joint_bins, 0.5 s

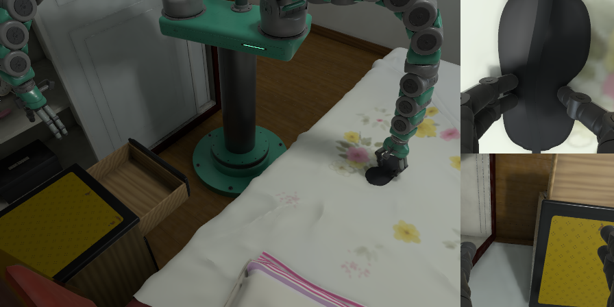R joints 2 21 5 13 -6 21 -93, 747 -328 313, 0 -1 -100, 11 99 -1, 126, tips 0 -75 146, 12 74 147, -12 74 147. L joints 58 27 17 22 -29 4 1, 175 718 1, 0 0 -100, -42 -91 0, 41, tips 0 30 146, 12 -28 146, -12 -28 146. Camera 1240 606 1037, -61 -33 -72, -44 90 -4

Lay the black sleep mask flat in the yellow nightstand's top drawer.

128 128 128 128 128 128 128 255 128 128 128 128 128 128 128 128 128 128 128 128 128 128 128 128 52 128 122 128 128 133 128 128 133 128
